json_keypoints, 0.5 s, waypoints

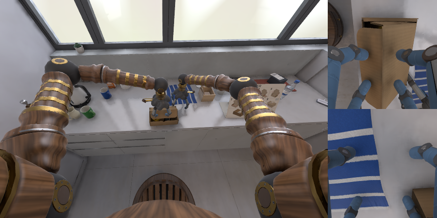R 817 -150 28, 1 0 -100, -70 71 0, 140, tips 0 -81 179, 80 0 179, 1 79 179, -80 0 179. L 622 20 165, 15 1 -99, 63 77 11, 80, tips 0 49 179, 50 0 179, -1 -50 179, -50 0 179. Base. Head 0 52. Camera 114 -1 828, 62 0 -79, 0 -100 0
{"right": {"points": [816.0, -150.1, 148.4, 873.4, -206.6, 28.7, 761.2, -92.6, 28.0], "thumb": [0.0, -80.6, 178.9], "index": [80.3, 0.3, 178.6], "middle": [0.9, 79.0, 178.9], "ring": [-80.2, 0.1, 179.1]}, "left": {"points": [603.7, 18.8, 283.5, 653.2, 58.5, 170.1, 590.0, -18.0, 159.6], "thumb": [0.0, 49.5, 178.6], "index": [50.1, -0.1, 178.7], "middle": [-0.6, -49.9, 179.0], "ring": [-49.6, -0.1, 179.0]}, "base": [0.0, 0.0, 0.000], "head": [-0.001, 0.900]}

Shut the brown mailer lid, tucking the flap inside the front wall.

{"right": {"points": [811.3, -156.2, 147.5, 868.9, -213.0, 27.3, 753.9, -98.2, 27.7], "index": [80.1, 0.3, 178.6], "middle": [2.0, 82.1, 178.9], "ring": [-80.6, 0.1, 179.1]}, "left": {"points": [603.9, 19.9, 282.6, 654.9, 56.7, 169.3, 589.4, -15.7, 158.8], "thumb": [0.0, 49.9, 179.2], "index": [49.3, 0.1, 178.5], "middle": [-2.1, -49.2, 179.0], "ring": [-50.3, -0.1, 179.2]}}
